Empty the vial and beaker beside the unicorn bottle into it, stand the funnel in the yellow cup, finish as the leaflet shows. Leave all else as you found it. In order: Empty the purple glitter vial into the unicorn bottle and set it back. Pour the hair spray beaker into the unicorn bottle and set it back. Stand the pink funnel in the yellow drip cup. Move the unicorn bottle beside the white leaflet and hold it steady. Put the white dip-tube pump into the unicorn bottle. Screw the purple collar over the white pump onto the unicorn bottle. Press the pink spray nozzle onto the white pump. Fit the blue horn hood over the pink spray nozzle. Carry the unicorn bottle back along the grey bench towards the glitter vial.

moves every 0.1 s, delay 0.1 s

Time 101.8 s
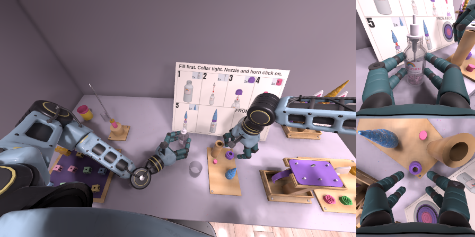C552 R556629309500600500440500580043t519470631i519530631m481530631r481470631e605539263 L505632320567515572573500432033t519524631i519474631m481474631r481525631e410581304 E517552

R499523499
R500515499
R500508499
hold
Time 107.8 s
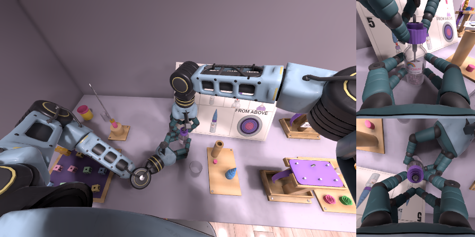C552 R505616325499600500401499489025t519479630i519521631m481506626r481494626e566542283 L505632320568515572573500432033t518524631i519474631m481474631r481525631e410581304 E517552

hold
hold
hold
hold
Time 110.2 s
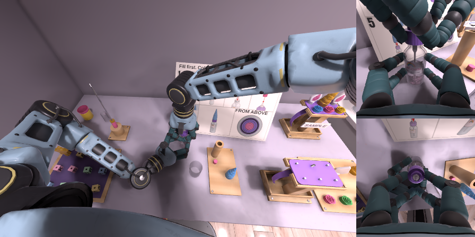C552 R504616316501600500598499479027t519480630i519523631m481506626r481494626e556522276 L505632320568515572573500432033t518524631i519475631m481474631r481525630e410581304 E517552

hold
Rt500499500
Rt500502500
R501499500500496500500t500496501i500504500m500514503r500486503
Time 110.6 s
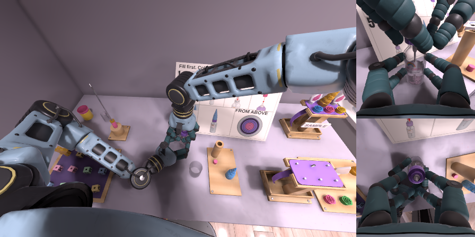C552 R504617316501600500597499474034t519475630i519526631m481510627r481490626e555522276 L505632320568515572573500432033t518524631i519475631m481474631r481525630e410581304 E517552

R504500502500476500500m500517504r500483504
R508500504500452500500t500495501m500516504r500484504
R510500505500432500500t500497501m500510502r500489503e521515507
R511499505500422500500m500506501e522516507
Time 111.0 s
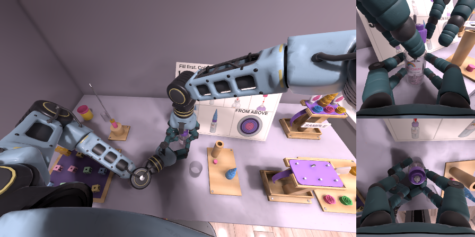C552 R504617316501600500600499493041t519472631i519529631m481524630r481477630e558524277 L505632320568515572573500432033t518524631i519475631m481474631r481525630e411581304 E517552

R510500504500419501500e519517507
R508499505500418501500r500498500e519518506
R506500506500417500500e516519506
R505500507500417500500e513520506
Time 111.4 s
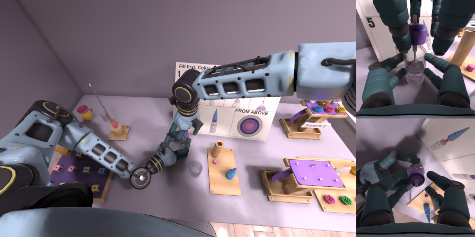C552 R507616318500600500572500570043t519470631i519529631m481529631r481471631e564528279 L505632320568515572573500432033t518524631i519475631m481474631r481525630e410581304 E517552

R503500508500417500500e510520506
R501500508500417500500e508519505
R499499508500417500500e504518505
R497500508500417500500e500517505
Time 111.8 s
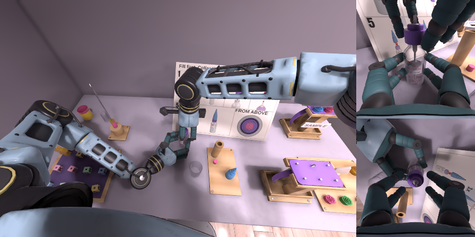C552 R508616321500600500491500600043t519470631i519529631m481529631r481470631e568534281 L505632320568515572573500432033t518524631i519475631m481474631r481525630e410581304 E517552

R495499506500417500500e499517505
R494500505500417500500e498516504
R493500503500417500500e497516504
R492500501500417500500e496513503
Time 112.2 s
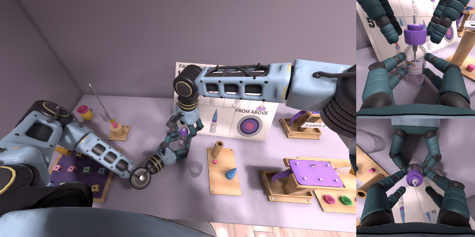C552 R507616323500600500417500556043t519470631i519529631m481529631r481470631e568539282 L505632320568515572573500432033t518524631i519475631m481474631r481525630e410581304 E517552

R492500500500417500500e496513503
R492499497500416500500e496512503
R492500496500416500500e497511502
R493499494500417500500e497509502
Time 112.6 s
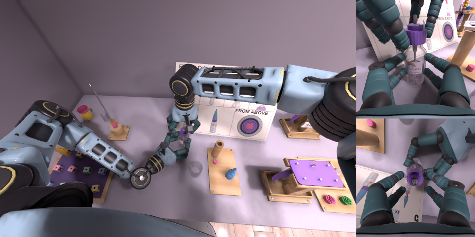C552 R504617323500600500404500471043t519470631i519529631m481529631r481470631e567543283 L505632320568515572573500432033t518524631i519475631m481474631r481525630e410581304 E517552

R494500492500417500500e499507501
R496499491500417500500e501507501
R498500490500417500500e503505500
R500500490500417500500t500501500i500499500m500499500r500501500e505506500
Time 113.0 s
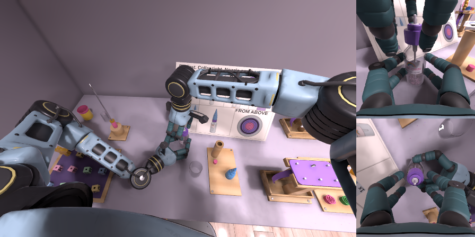C552 R502616322500600499462500407043t519470631i519529631m481529631r481470631e566546283 L505632320568515572573500432033t518524631i519475631m481474631r481525630e410581304 E517552

R500500488500417500500t500507498i500490498m500490498r500510498e505505500
R500499487500421500500t500501500i500498500m500499500r500501500e505504500
R501499490500441500500t500509498i500487497m500487497r500513497e504503500
Rt500498501i500503501m500503501r500498501e503503500
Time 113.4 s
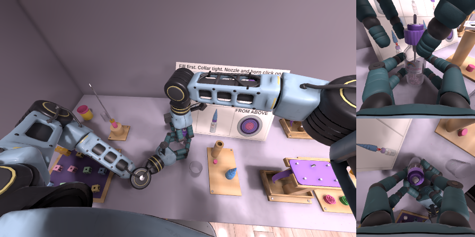C552 R502616318501600500548499412034t519474630i519525630m481525630r481475630e568547283 L505632320568515572573500432033t518524631i519475631m481474631r481525630e410581304 E517552

Rr500497501
R500500498i500506501
Ri500503500
Ri500501500
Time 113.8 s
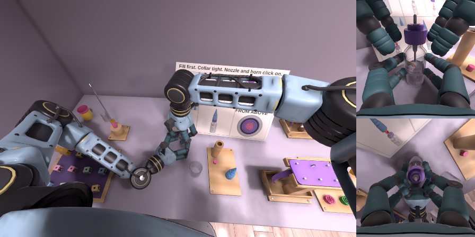C552 R502616317501600500571499430038t519473631i519527631m481526631r481474631e569548283 L505632320568515572573500432033t518524631i519475631m481474631r481525630e410581304 E517552

hold
hold
R502498499t500504499i500495499m500495499r500505499
R503498499t500512496i500483495m500483495r500517495
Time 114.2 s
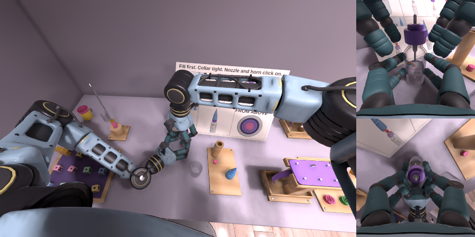C552 R502617317501600500571499430039t519472631i519528631m481527631r481473631e569548283 L505632320568515572573500432033t518524631i519475631m481474631r481525630e410581304 E517552

Rt500505500i500495500m500495500r500505500
R502498499t500503501i500502501m500497501r500503501
Rt500502500i500495499m500498500r500502500
Rt500514495i500476491m500479492r500521492
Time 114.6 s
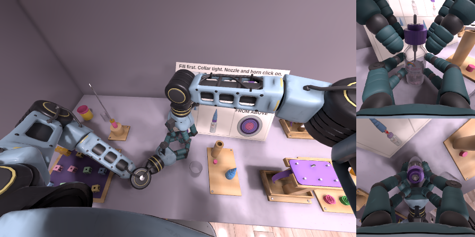C552 R502616317501600500571500430030t519477631i519523631m481519630r481481630e569548283 L505632320568515572573500432033t518524631i519475631m481474631r481525630e410581304 E517552

Rt500525488i500462480m500465480r500535480
R501500499500504500500t500528486i500459475m500466477r500534477
R498499502500524500500t500529486i500458474m500474482r500526482e496497500
R497499505500547500500m500475483
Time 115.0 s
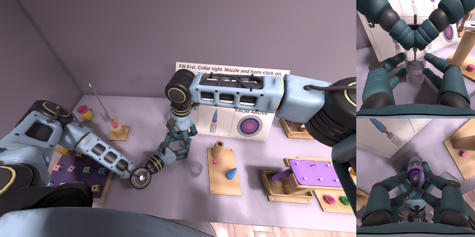C552 R502616317501600500571499430025t519480630i519521630m481505625r481495625e569548283 L505632320568515572573500432033t518524631i519475631m481474631r481525630e410581304 E517552

R496499509500566500500r500525483
R497500510500575500500t500528487i500458475e490497501
R500500512500579500500e492495500
R503499511501581500500t500527488i500459476m500476484r500524484e495495500
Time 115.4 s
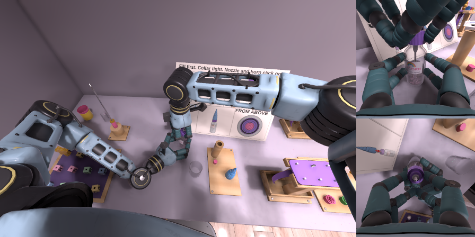C552 R501616319500600499522499402024t519480630i519521630m481505626r481495626e567547284 L505632320568515572573500432033t518524631i519475631m481474631r481525630e410581304 E517552

R505499511501581500500e496495500
R508499510501581500500t500526488i500460477m500477484r500523484e500494499
R510500508500581500500i500461478m500478485r500523485e501493499
R512500506500581500500t500525489i500462479m500478486r500522486e504492498
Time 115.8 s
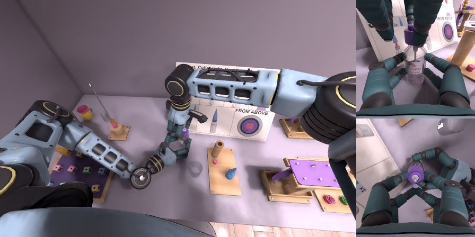C552 R502616323500600499440499420024t519480630i519520630m481505626r481495626e565545283 L505632320568515572573500432033t518524631i519475631m481474631r481525630e410581304 E517552

R513499503500581500500m500479486r500521486e505491498
R513500501500581500500i500463480e506490497
R514499498500581500500e507489497
R513500495500581500500t500524490m500480487r500520487e507487496
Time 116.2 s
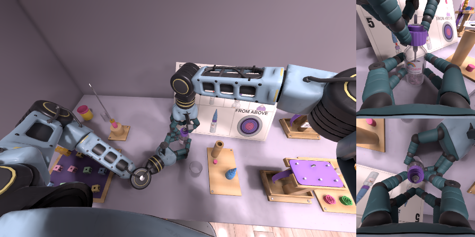C552 R505616325499600500400499494025t519480630i519521630m481505626r481495626e567543283 L505632320568515572573500432033t518524631i519475631m481474631r481525630e410581304 E517552

R512499493500581500500e507487496
R510500490500581500500e505486496 Li500531487m500534484
R508499489500581500500e503484495
R506500487500581500500i500464481m500480488r500520488e500483495
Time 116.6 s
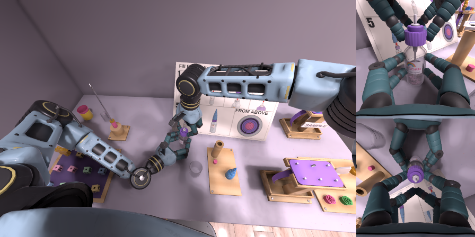C552 R509616324499600501430499572025t519480630i519521630m481505626r481495626e569538281 L505632320568515572573500432033t518524631i519475631m481474631r481525630e410581304 E517552

R503499486500581500500t500523491e497482495
R501499486500581500500e494482495
R498500486500582500500m500481488r500519488e491482495
R495500487500582500500t500522491i500465482e487482495
